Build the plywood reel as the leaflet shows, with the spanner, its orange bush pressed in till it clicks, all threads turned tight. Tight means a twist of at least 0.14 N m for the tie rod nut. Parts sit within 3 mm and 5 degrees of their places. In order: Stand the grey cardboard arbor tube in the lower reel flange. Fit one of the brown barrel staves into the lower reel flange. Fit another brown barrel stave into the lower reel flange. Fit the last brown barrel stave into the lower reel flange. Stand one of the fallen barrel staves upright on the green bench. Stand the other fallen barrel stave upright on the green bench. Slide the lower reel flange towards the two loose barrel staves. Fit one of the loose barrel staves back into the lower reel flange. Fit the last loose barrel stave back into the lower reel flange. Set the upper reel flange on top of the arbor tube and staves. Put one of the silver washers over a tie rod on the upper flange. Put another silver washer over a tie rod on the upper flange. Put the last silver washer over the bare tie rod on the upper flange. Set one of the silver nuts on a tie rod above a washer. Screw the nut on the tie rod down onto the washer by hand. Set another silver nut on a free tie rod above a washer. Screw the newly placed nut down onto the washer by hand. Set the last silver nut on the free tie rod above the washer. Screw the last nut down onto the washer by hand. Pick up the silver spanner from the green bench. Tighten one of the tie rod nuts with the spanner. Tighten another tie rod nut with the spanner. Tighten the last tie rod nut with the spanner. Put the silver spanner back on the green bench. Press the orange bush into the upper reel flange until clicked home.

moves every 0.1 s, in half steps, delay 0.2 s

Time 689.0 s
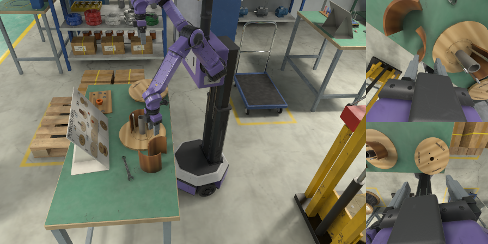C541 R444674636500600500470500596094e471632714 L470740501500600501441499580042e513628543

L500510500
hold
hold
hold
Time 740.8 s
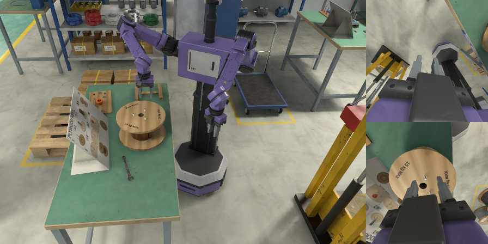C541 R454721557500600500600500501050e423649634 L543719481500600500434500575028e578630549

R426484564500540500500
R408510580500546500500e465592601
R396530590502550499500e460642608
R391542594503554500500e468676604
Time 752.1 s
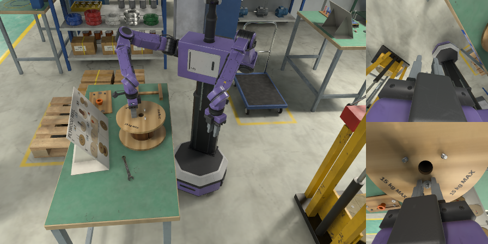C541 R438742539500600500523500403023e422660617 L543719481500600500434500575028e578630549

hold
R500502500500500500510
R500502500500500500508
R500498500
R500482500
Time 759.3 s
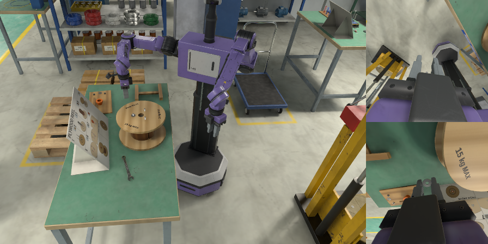C541 R426736577499600500523501403023e416681660 L543719481500600500434501575028e578630549

R600434403
R596442406
R591456412
R575486428
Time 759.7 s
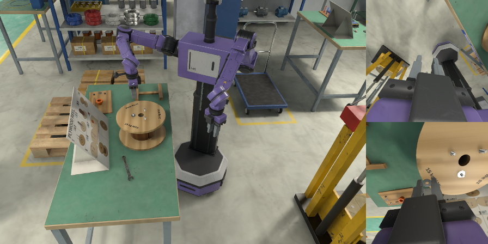C541 R441726562499600501523501403023e416663641 L543719481500600500434501575028e578630550

R558518444
R537540463
R521546481
R511536491
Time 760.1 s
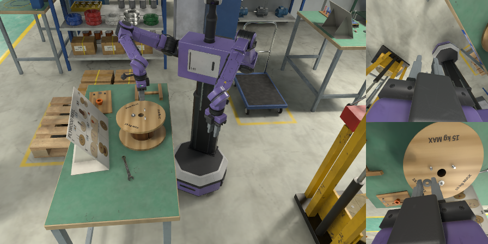C541 R451725553499600501523501403023e420656628 L543719481500600500434500575028e578630549

hold
hold
hold
hold
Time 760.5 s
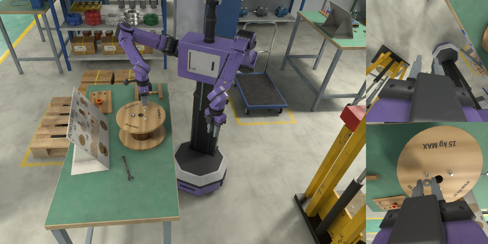C541 R453730551500600500523500403023e420657626 L543719481500600500434500575028e578630549

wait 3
R500500500
hold
hold
R497516500
R497530500
R496542501
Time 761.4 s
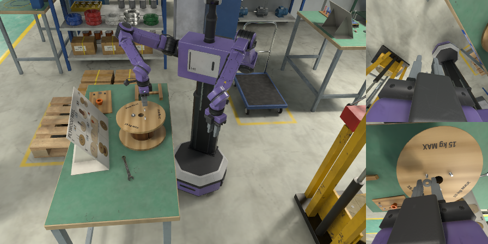C541 R453730551500600500523500403023e420657626 L543719481500600500434500575028e578630549

R496544501500502500500
R498536501
R498526501
R501520502
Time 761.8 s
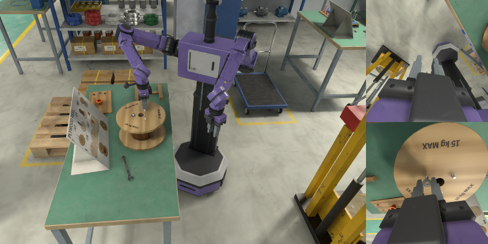C541 R452736551500600500523500403023e420659625 L543719481500600500434500575028e578630549

R500518500
R500522500
R500524500e495514497
hold
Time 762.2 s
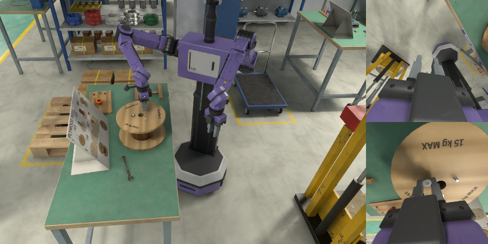C541 R452740551500600500523500403023e420660624 L543719481500600500434500575028e578630549

hold
hold
R500502500
hold
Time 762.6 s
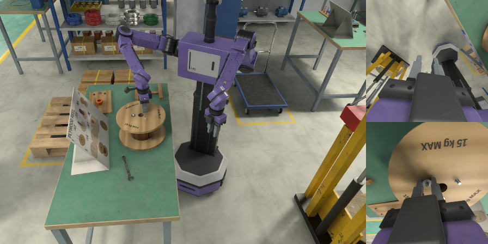C541 R452742551500600500523500403023e419661624 L543719481500600500434500575028e578630549

hold
R500500500500500500510
R500500500500500500508
hold
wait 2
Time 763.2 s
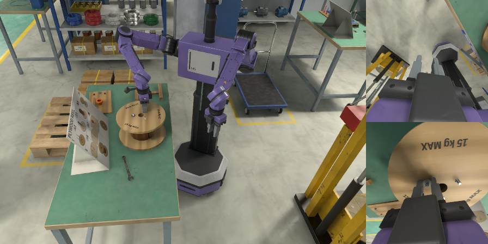C541 R452742551500600500523500403023e419661624 L543719481500600500434500575028e578630549

hold
R500496500
R500478500
R498456501500500500503
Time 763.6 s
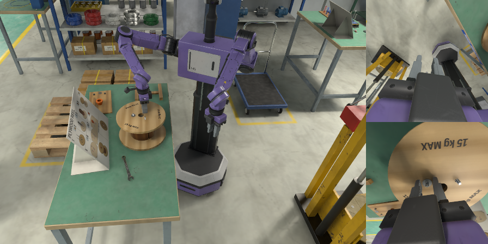C541 R452742551500600500523500403031e419661624 L543719481500600500434500575028e578630549

R492432509
R482420519500502500500
R464434539500504500500
R445460559500506500500
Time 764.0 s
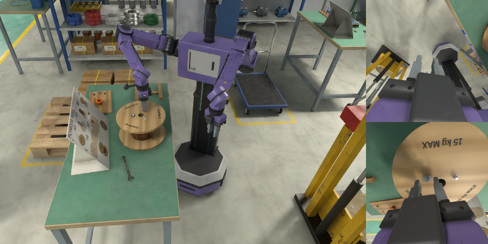C541 R451734552500600500522500403034e419659627 L543719481500600500434500575028e578630549

R424494578500506500500e476552605
R411518594500506500500e478578617
R403534600501508502500e482602626
R401540604503508500500
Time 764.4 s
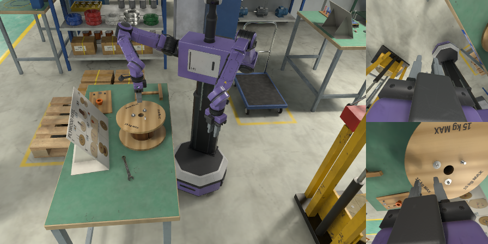C541 R441730562500600499519499402034e416664642 L543720481500600500434500575028e578630549

R401544604503508500500
R401544604503508500500
R401546604501508502500
R402546605501510502500
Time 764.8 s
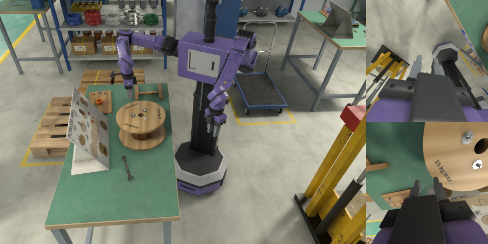C541 R425736578500600499515499401034e416683662 L543719481500600500434500575028e578630549

R399544605501510502500
R401544607503510500500
R399544608504510502500e557580557
R399544608504510502500e554570546
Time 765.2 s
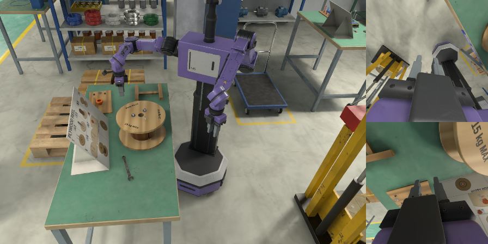C541 R409742593501600499510498401034e424700676 L543719481500600500434500575028e578630549

R399544608503510500500e551564536
R399544608503508500500e545554528
R399544605501508502500e539548517
R399544605501508502500e533544510
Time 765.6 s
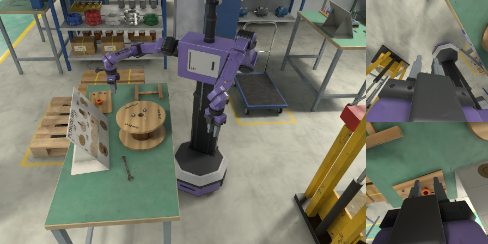C541 R393749609501600499505499400034e432711682 L543719481500600500434500575028e578630549

R399544605501508502500e524538501
R401544607503508500500e516532495
R401544607503508500500e508526488
R404544604e501522482
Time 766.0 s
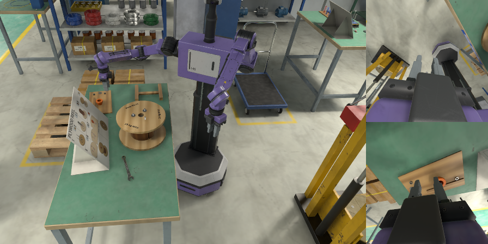C541 R378755625501600499501499400034e436717683 L543719481500600500434500575028e578630549

R417552589501506502500
R436560571e497510487
R459562545e498500497
R477552526502502503500
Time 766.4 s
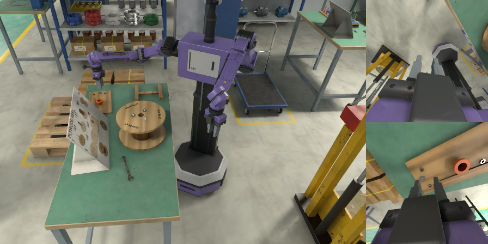C541 R364763639501600499498499400034e436720680 L543719481500600500434500575028e578630549

R490536513
hold
hold
hold
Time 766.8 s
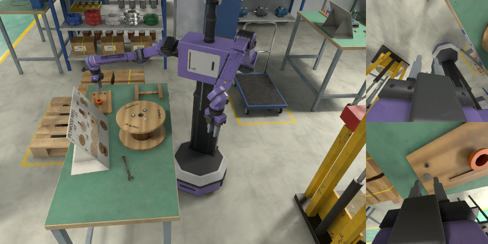C541 R361770642500600500497500400034e436720680 L543719481500600500434500575028e578630549

hold
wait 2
R500516497500500500497
R502530496
R502536496
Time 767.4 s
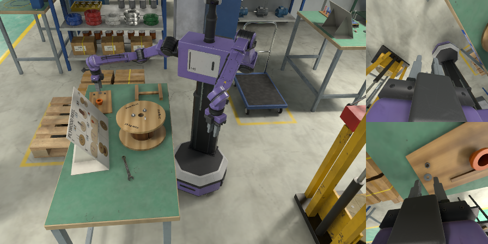C541 R361770642500600500497500400031e436720680 L543719481500600500434500575028e578630549

R502534499498500501500
R502526499
R502520499
hold
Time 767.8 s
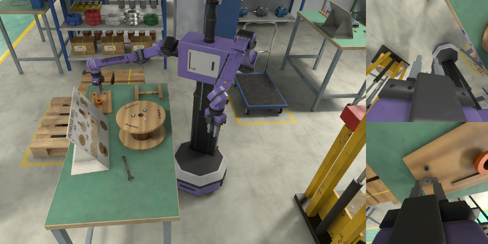C541 R361776642500600500497500400031e436721680 L543719481500600500434500575028e578630549

R500506500
hold
hold
R500500500500500500496
hold
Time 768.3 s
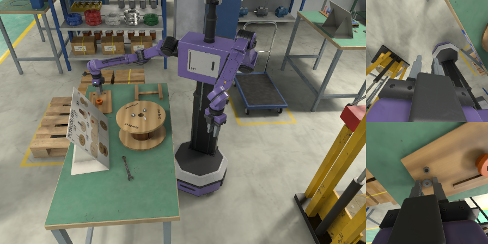C541 R361777642500600500497500400031e437722680 L543719481500600500434500575028e578630549

R500500500500500500496
hold
R500500500500500500496
hold
